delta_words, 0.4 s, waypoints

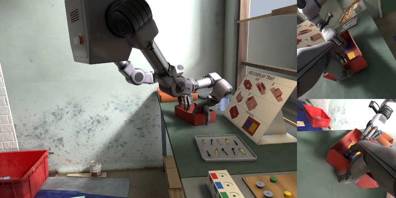R 266 433 1164, -13 99 -6, -53 -2 85, 70, tips 15 4 124, 24 89 125, 5 89 124, -11 40 66, -27 38 59. L 198 409 1329, 2 99 -12, -45 11 89, 28, tips 15 -26 124, 22 -69 125, 5 -70 125, -11 -41 62, -27 -38 57. Base. Camera 450, -1 25 97, 100 5 0

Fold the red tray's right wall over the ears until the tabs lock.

R left 4 down 15 near 3 tipnear 3 cw 1 tipright 1 open 7t500500500i500500500m500515503r500500500l500500499 L left 3 down 3 away 3 tipaway 1 tipleft 1 close 20t501488498i500506499m500506499r500500499l500500500 B500500500
